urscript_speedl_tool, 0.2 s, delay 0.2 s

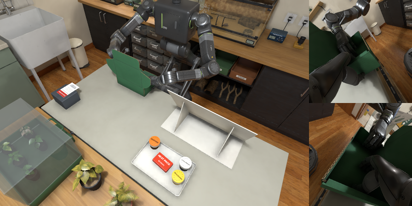R -167 843 969, 0 100 -1, 78 -1 -63, 62, tips 15 8 124, 21 85 125, 4 85 125, -12 86 122, -28 88 109. L -15 837 888, -18 98 12, 81 22 -54, 6, tips 16 -38 122, 21 -59 123, 5 -60 123, -12 -62 121, -28 -64 109. Base. Camera 1660, 1 75 67, 100 -1 0

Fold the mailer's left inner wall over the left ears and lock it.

speedl(in_tool([0.000, 0.000, 0.000, 0.00, 0.00, 0.00]), a=5) # right
rq_move(84) # right
set_thumb([0.000, 0.000, 0.000]) # right
set_index([0.000, 0.000, 0.000]) # right
set_middle([0.000, 0.000, 0.000]) # right
set_ring([0.000, 0.000, 0.000]) # right
set_little([0.000, 0.000, 0.000]) # right
speedl(in_tool([-0.001, 0.002, 0.016, -0.17, -0.02, 0.02]), a=5) # left
rq_move(255) # left
set_thumb([0.000, 0.000, 0.000]) # left
set_index([0.000, 0.000, 0.000]) # left
set_middle([0.000, 0.000, 0.000]) # left
set_ring([0.000, 0.009, -0.002]) # left
set_little([0.001, 0.007, 0.001]) # left
set_base([0.000, 0.000, 0.00])
